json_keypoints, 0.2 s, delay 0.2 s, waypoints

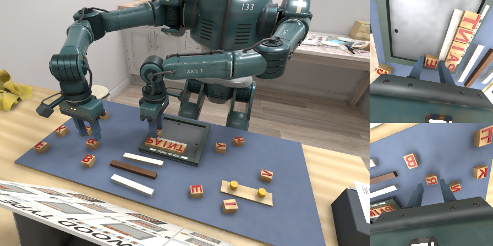R 541 -308 842, -1 -1 -100, -6 -100 1, 42. L 437 -138 823, 0 0 -100, 100 0 0, 37. Base. Camera 894 75 1248, -76 -20 -61, -29 96 5
{"right": {"points": [541.4, -306.0, 962.3, 542.6, -276.6, 841.9, 538.7, -338.5, 842.7]}, "left": {"points": [436.8, -138.4, 943.5, 466.0, -138.1, 823.6, 408.8, -138.2, 823.3]}, "base": [0.0, 0.0, 0.000]}

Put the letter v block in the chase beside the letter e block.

{"right": {"points": [540.6, -305.5, 962.8, 541.9, -276.3, 842.3, 538.4, -338.3, 843.2]}, "left": {"points": [437.5, -138.1, 952.3, 466.0, -138.3, 832.2, 408.8, -137.6, 832.3]}, "base": [0.3, -0.7, -0.001]}
